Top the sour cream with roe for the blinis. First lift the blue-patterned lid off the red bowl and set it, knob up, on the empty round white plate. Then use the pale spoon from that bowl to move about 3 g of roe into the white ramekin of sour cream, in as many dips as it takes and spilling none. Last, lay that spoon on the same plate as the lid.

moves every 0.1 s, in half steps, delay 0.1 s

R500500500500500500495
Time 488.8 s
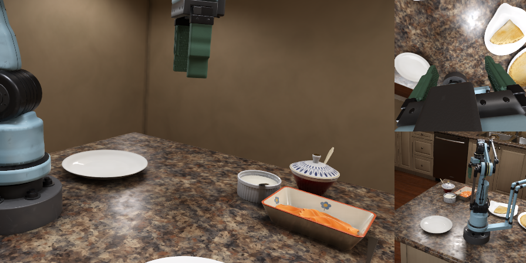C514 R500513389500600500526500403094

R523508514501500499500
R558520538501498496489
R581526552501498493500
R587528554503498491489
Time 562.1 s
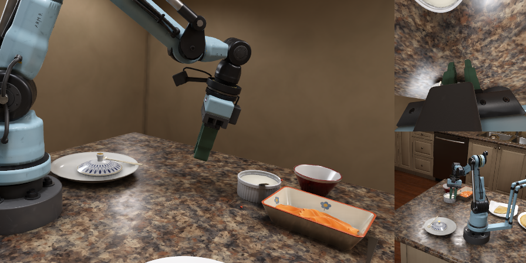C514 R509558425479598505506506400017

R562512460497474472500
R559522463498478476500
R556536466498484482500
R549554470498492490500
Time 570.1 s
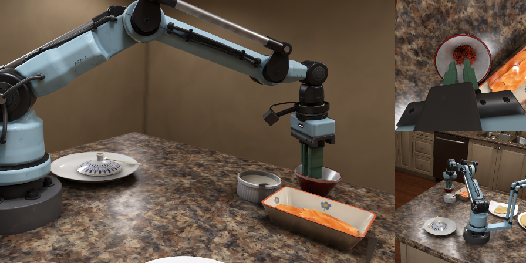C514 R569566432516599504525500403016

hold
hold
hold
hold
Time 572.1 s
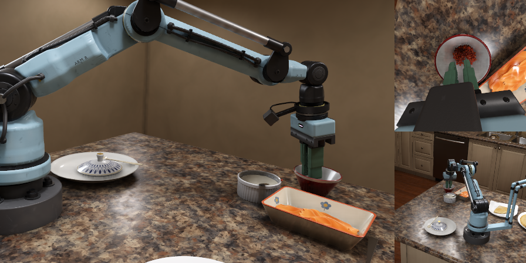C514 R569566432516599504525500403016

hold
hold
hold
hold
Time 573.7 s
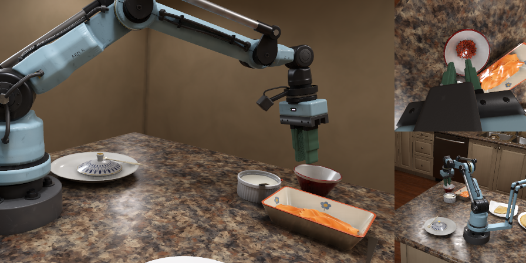C514 R566558435521597492547483413021

R486500511479470496500
R485500513480472495500
R486498511480472495500
R487498510479472496503
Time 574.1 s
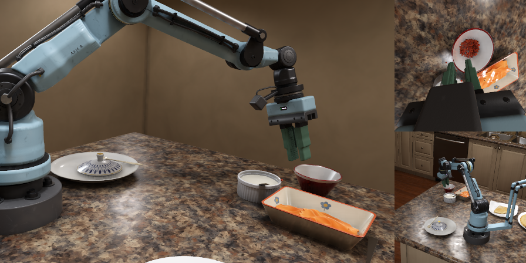C514 R563558438528594482564468430021

R492506509482474496500
R494512506484478496500
R497508503490488499500
R499502501497496500500
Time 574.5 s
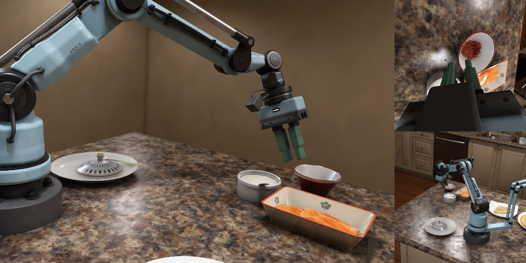C514 R561560439534591476574458447021

hold
hold
hold
hold
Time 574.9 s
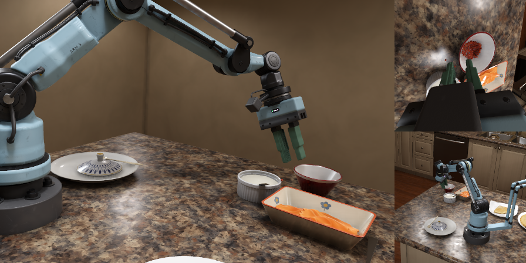C514 R561560439535591476574458448024

hold
hold
hold
R504516496500500500495
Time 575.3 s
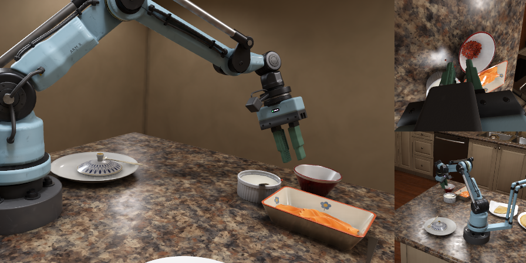C514 R561560439534591476574458448024

R510532493
R511534491
R510526493
R506514497
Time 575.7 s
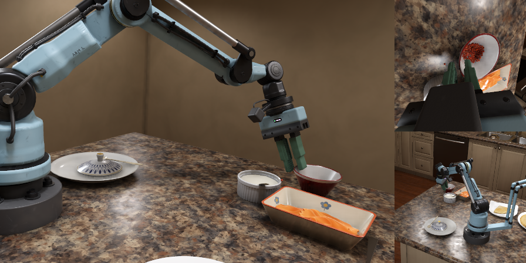C514 R563566438534591476574458448019

hold
hold
R500500500500500500495
hold
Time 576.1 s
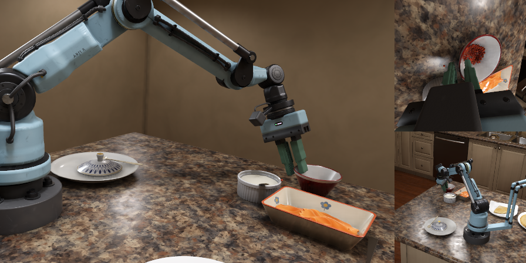C514 R563567438534591476574458448019

hold
hold
hold
R500500500500500500496
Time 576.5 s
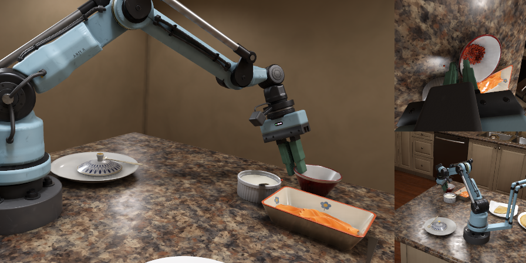C514 R563567438534591476574458448014

hold
R500500500500500500497
hold
R499500501500500500497
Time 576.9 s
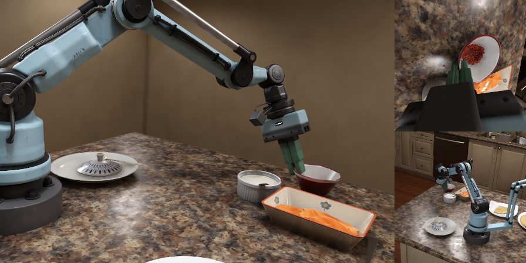C514 R563567437535591476574458448006

hold
hold
R499504501501500501505
hold
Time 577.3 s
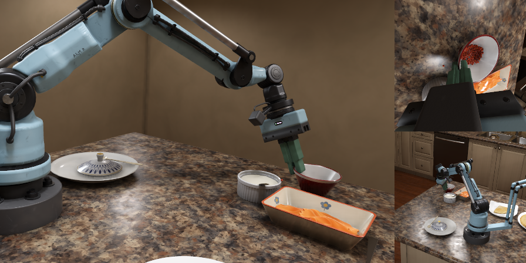C514 R563566437536590475574457448005

hold
hold
hold
R500502500
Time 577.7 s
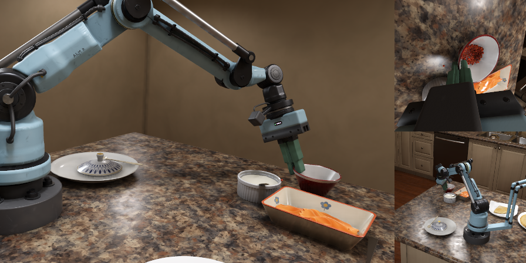C514 R563566438536590475574457448005

hold
hold
hold
hold
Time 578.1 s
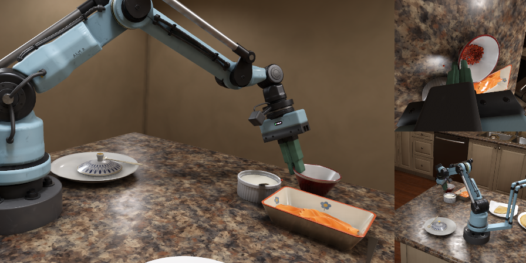C514 R563566437535590475574457448005

hold
R501498504
R504494507
R509494517
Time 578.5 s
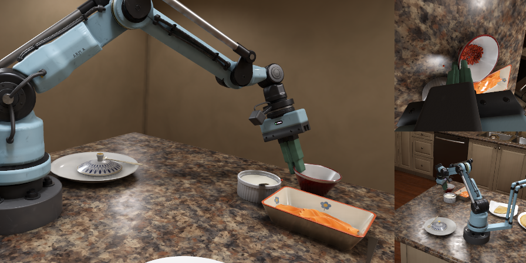C514 R564566438535590475574457448005

R513496521
R514498522
R514500520
R510502513
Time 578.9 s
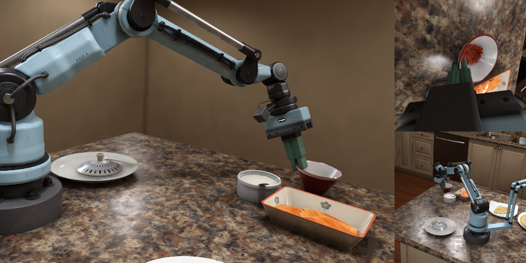C514 R566565442534591476574458448005

R504506507500500500510
R501506504500500500507
hold
hold
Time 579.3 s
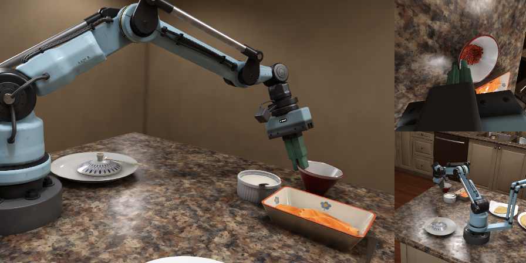C514 R567566444535590475574457448005

hold
hold
R501500499500500500510
hold
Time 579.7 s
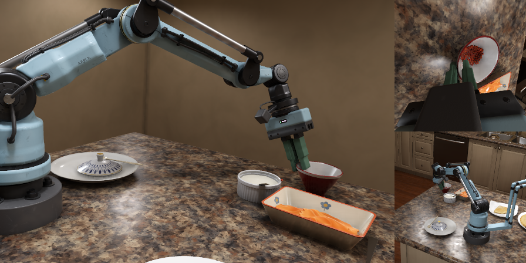C514 R567566444535591475574458448012

R499500499
hold
hold
hold
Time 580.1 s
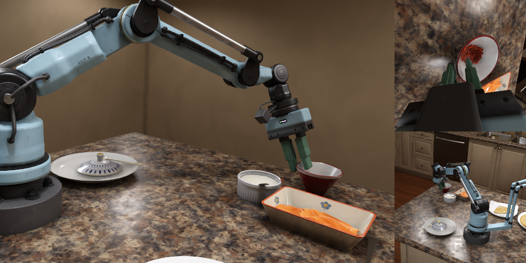C514 R567566444535591475574457448022

hold
R492480506
R485462510501502501500
R483466506506510503500
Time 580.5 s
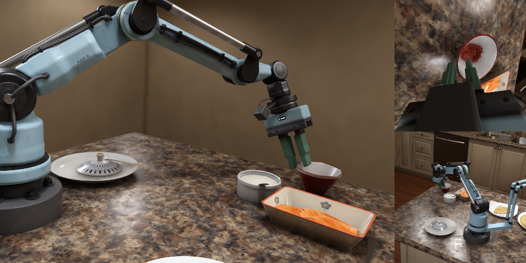C514 R566564444534591475574458448022

R487480499510520504500
R489492494511526506500
R490498493513530507497
R491500492513532507500
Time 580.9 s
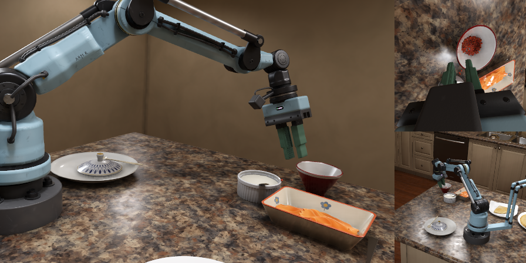C514 R563560444528593477566464434022

R491502492513532507500
R490502493514530508500
R490502493514532508500
R491502492513532507500
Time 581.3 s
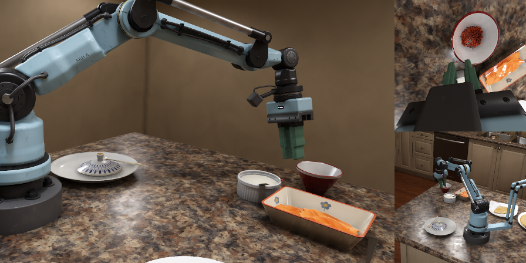C514 R561560443517597482550476417019

R491502492513532507500
R493502493513530507500
R491502492514530508497
R490502493514532508500
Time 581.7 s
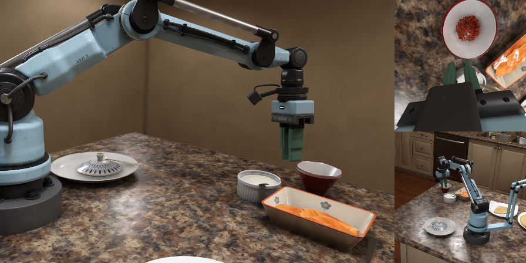C514 R559560441508599488529486405019

R491500494513532507496
R493500493513532507500
R493502493513528507500
R496502496509518503500
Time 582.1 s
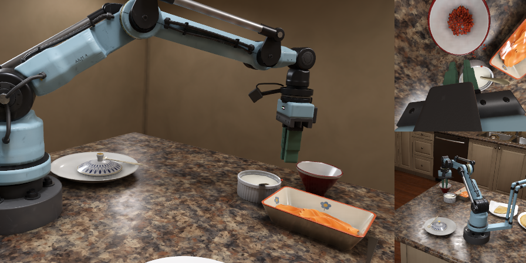C514 R557561439501600497506497400015

R499500499
hold
hold
hold
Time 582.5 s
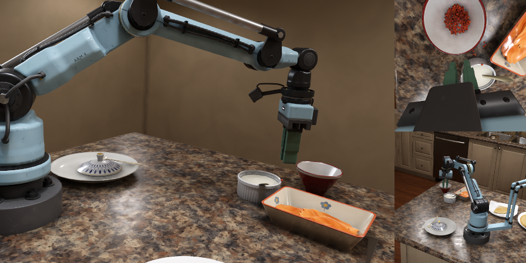C514 R557561439500600500501500400015

hold
hold
hold
hold
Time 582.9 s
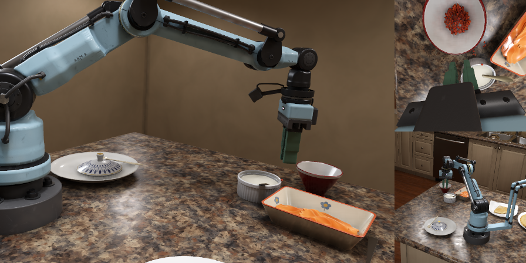C514 R557561439500600500501500400015

R500522500
R500546500
R500554500
R500552500
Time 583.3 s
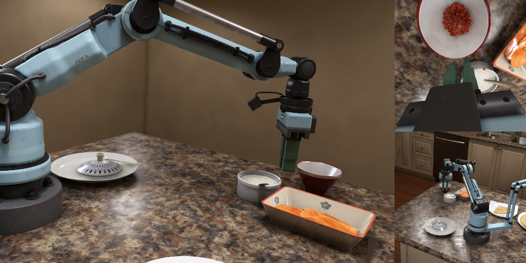C514 R557567439500600500501500400015

R500548500
R500542500
R500532500
R499520499
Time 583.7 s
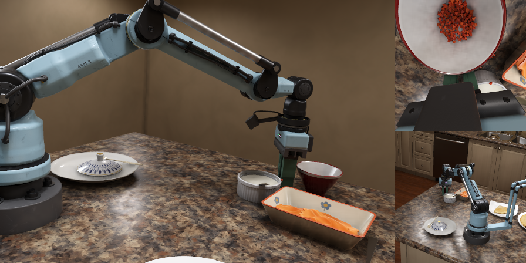C514 R557577439500600500501500400015

R500510500
hold
hold
R500500500501500501491
